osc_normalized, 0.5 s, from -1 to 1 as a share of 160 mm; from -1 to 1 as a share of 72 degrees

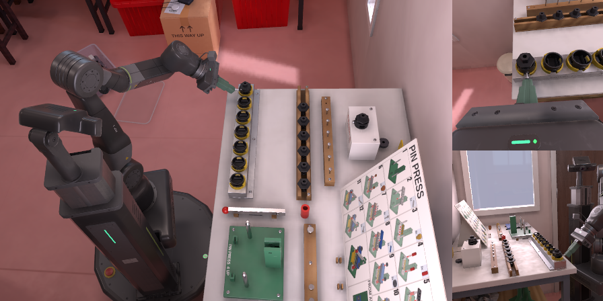R 258 -414 49, -16 -69 -71, -97 22 0, 0. Base. Camera -758 -384 1155, 57 1 -82, -13 -99 -11

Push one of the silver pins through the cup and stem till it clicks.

[-0.019, -0.083, 0.002, 0.000, 0.000, 0.000, 1.00, 0.000, 0.000, 0.000]
